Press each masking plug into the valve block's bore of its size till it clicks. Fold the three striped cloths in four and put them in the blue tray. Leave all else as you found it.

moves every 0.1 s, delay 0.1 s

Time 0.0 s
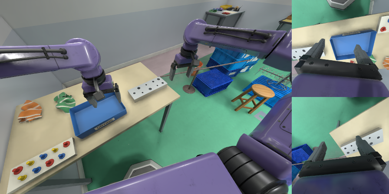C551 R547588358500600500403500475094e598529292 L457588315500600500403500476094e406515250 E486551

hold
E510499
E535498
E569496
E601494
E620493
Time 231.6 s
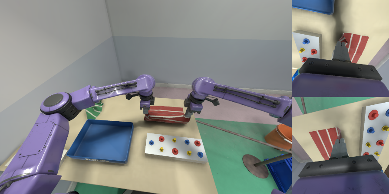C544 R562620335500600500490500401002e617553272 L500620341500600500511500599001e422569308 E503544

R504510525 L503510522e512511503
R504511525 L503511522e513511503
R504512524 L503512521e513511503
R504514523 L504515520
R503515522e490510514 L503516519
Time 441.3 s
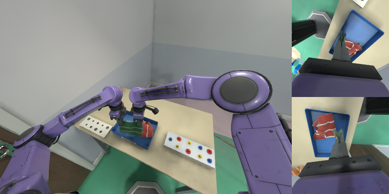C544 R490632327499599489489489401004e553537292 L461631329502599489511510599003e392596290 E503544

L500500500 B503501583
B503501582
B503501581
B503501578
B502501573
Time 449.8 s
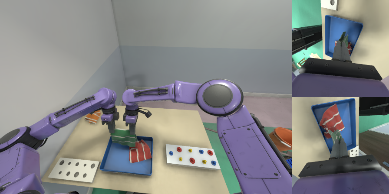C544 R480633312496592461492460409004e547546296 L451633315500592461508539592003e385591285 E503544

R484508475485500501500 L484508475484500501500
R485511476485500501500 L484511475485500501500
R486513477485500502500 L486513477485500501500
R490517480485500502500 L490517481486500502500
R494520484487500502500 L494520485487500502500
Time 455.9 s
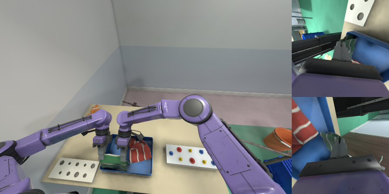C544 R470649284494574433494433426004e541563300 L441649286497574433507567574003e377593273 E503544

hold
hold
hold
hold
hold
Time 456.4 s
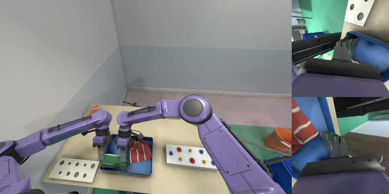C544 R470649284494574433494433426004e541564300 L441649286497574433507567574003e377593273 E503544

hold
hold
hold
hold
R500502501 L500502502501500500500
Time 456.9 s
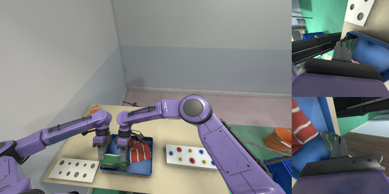C544 R470649284494574433494433426004e541564300 L441649286497574433507567574003e377593273 E503544

R501505503501500500500 L500505503
R501509506502500500500 L501509506501500500500
R501511509503500499500 L501511509502500499500
R501513513504500499500 L502513513504500499500
R501513517505500500500 L502513517506500499500
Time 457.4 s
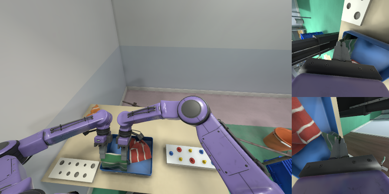C544 R470653286494576435493435424004e540565300 L441653289498575434507566575003e378594273 E503544

R502514519506500500500e499509501 L502514518507500500500
R502515519507500500500e502511502 L502515519507500500500
R502516518507500499500e501511501 L502516518507500500500
R502516517508500499500e497507500 L501517518508500499500
R502517516508500499500e497505499 L501517517508500499500
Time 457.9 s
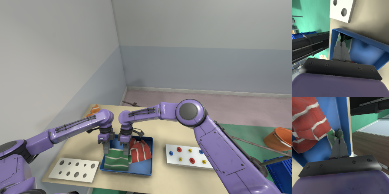C544 R471659295495582443493443418004e539569300 L442659297498582442507558581003e380597275 E503544

R501517516508500500500e499507500 L501517516508500499500
R501517517508500500500e500511501 L502517516508500499500
R502517517508500499500e500510500 L502517517508500499500
R502517517508500499500e498510500 L502517517509500499500
R502517517508500499500e498510500 L501517517509500500500
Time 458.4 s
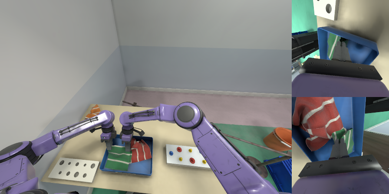C544 R471667302496588453492453412004e539572300 L442667305500588452508547588003e382601275 E503544

R501517517508500499500e501512500 L501518516509500500500e502504499
R501518516508500499500e500512500 L502518516508500499500e505511498
R501516515507500500500e500510499 L502515515507500499500
R501514512506500500500e499508499 L502514512506500499500
R501510509505500500500e500507500 L501510509505500500500
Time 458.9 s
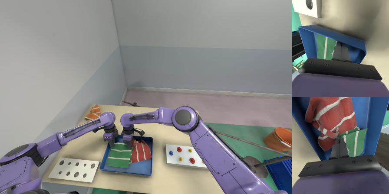C544 R472675309497593463492463407004e538578300 L443675312500593463509537593003e384606275 E503544

R501507506504500500500e502508501 L501508507504500500500
R501504504
hold
hold
hold
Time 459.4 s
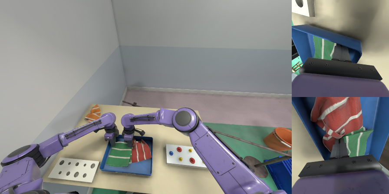C544 R472677312497594467492467406004e539581300 L443677314501594467509533594003e385607275 E503544

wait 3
R500501500500500500510 L500500500500500500510
R500501500500500500509 L500500500500500500509
hold
hold
R500499500501500500497
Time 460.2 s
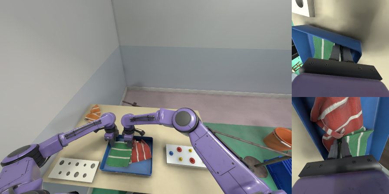C544 R472677312497594467492467406013e539581300 L443677314501594467509533594012e384607275 E503544

hold
R500500500500500500503
hold
R500500499500500500511 L500500500500500500508
R500499500 L500499500
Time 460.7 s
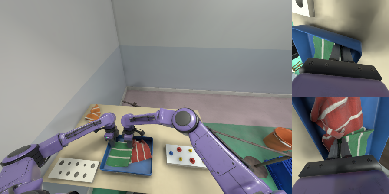C544 R472677312497594467492467406020e539581300 L443677314501594467509533594012e384607275 E503544

hold
hold
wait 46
R500497501 L500497501
R501492504 L500492505
R501486508 L501486508
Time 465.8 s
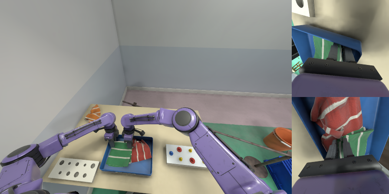C544 R472677312497595468492468406020e539581300 L443677314501594467509533594020e384607275 E503544

R501481511 L501481511
R501476513 L502476513
R501471514 L501472514
R501467513 L501468513e501489509
R501464512 L501464512e501489508
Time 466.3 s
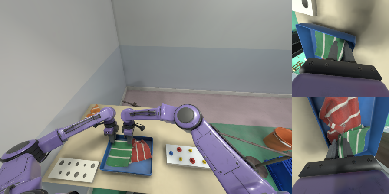C544 R473668317497595468492468406020e540576300 L444668319501594467509533594020e385603278 E503544

R501464509500501500506 L501463510500500500506
R501467507 L501466508
R501475504 L500475505
R500485502 L500486502
hold
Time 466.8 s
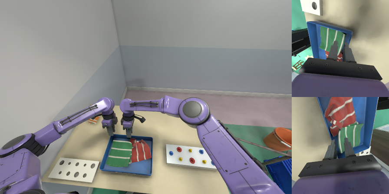C544 R473653321497595468491468406026e542567301 L444653324501595467509532594020e385598282 E503544

hold
hold
hold
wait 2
R506501496502500500506e508496502
R513502491505500499516e515487502
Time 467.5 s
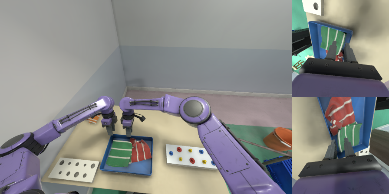C544 R473652321497595468491468406026e542567300 L444652324501594467509533594026e385597282 E503544

R522502486508500499500e523478502
R527503482511500499511e526471499
R530503480512499499500e525467496
R531503479512499499511e521468494
R531502479512500498500e517467491
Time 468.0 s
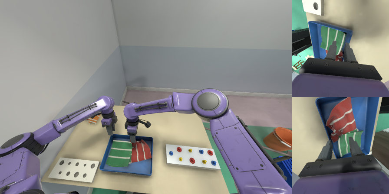C544 R482653315498598481491481402053e551557300 L444652324501594467509533594026e384597282 E503544

R530503479512500499506
R526502482510500499500
R520502486508500499500
R512501492
hold
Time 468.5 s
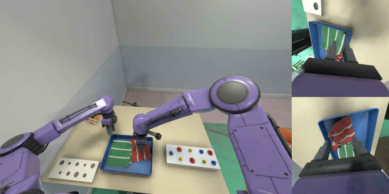C544 R494654307499600498491498400070e556543296 L444652324501594467509533594026e385597282 E503544

hold
hold
hold
R500500499500502500500
R501500499499505501495
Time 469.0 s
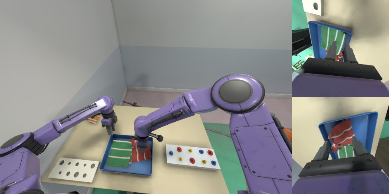C544 R496654306500600500491500400070e556542295 L444652324501594467509533594026e385597282 E503544

R501500498498509502500
R502500498497512502495
R502500497496515503500
R503500497495517503495
R502500497494518503500
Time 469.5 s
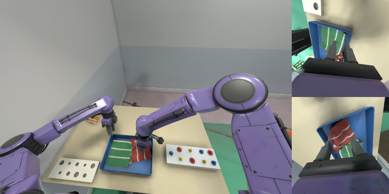C544 R496654305496600496474495403056e557541295 L444652324501594467509533594026e385597282 E503544

R502500497494519503496e511503502
R501500498494519504500
R500500498495519504496
R500501498495519504500
R500501498495518503495
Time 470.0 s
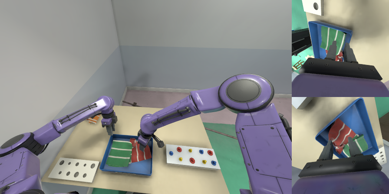C544 R497654304489599489448485416048e562542295 L444652324501594467509533594026e384597282 E503544

R499501499494518504500
R499500499494519504496
R499501499494519504500
R499501499495519503496
R499501500495519504500
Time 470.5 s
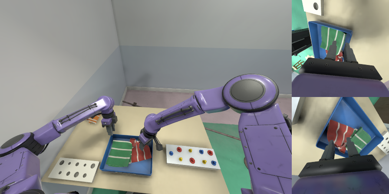C544 R496655303479597485427474437035e565542295 L444652324501594467509533594026e385597282 E503544

R498501500495519504500e509502500
R498501501497518506500
R497502501498518507496
R497502502499518508500
R495503503500518508500
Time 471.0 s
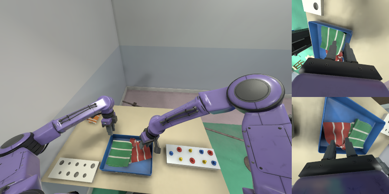C544 R495655303467594488414465463031e568542295 L444652324501594467509533594026e384597282 E503544

R495504503500518508500
R494505504500518509496
R494507504500518509500
R494507505500518509500
R493507505500518508500
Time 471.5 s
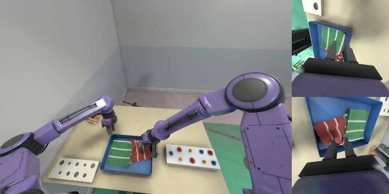C544 R493658305453588499413453488027e566540295 L444652324501594467509533594026e385597282 E503544

R493508505500518508497
R493508506500518508500
R493509506500518509500
R493509507500518509500e479507503
R492510506500518508497e478509503
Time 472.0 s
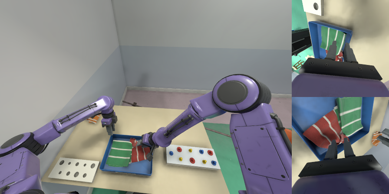C544 R490661308443581514420442513024e559541295 L444652324501594467509533594026e385597282 E503544

R493509506500516507500e481509503
R494508505500514506500
R495506504500511505500
R497504503500508504500
R499502502
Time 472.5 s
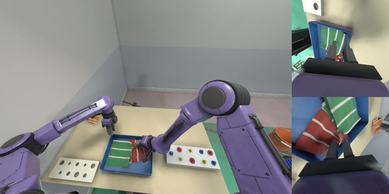C544 R487666310440575527431434530021e551546297 L444652324501594467509533594026e385597282 E503544

hold
hold
hold
R496504502
R493509503
R489514504
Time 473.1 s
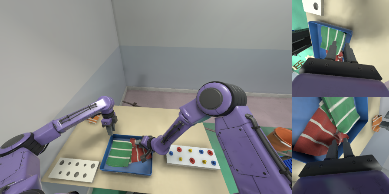C544 R486667311439574528433433531021e550547297 L444652324501594467509533594026e385597282 E503544

R489516505
R489514505
R490512504500501500496e496515504
R492509503e497511503
R494506503e498509502
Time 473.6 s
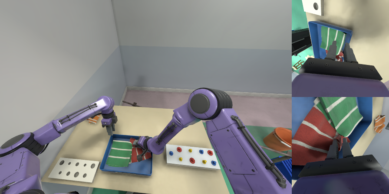C544 R481673313440575528433433532017e547554299 L444652324501594467509533594026e385597282 E503544

R497503502e497503500
hold
hold
hold
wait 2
R499501501500500500493
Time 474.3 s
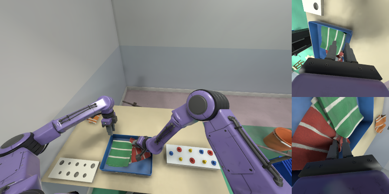C544 R480674314440574528433433532017e546556299 L444652324501594467509533594026e385597282 E503544

R498501501500500500483e503504502
R498501501
hold
R499500500
hold
hold
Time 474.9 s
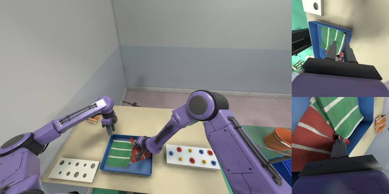C544 R479675314440574528433433532002e546557300 L444652324501594467509533594026e385597282 E503544

hold
hold
R504497498500499499500
R507492496500498499500
R512486494499498498500
R514482492499497497500
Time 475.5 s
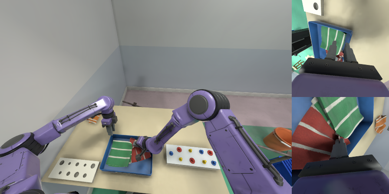C544 R480674313440575528432434531002e547555299 L444652324501594467509533594026e385597282 E503544

R518476490498496496500
R519472488498495495500
R519468488497494494500
R516466488497493493500
R514465489497490491500
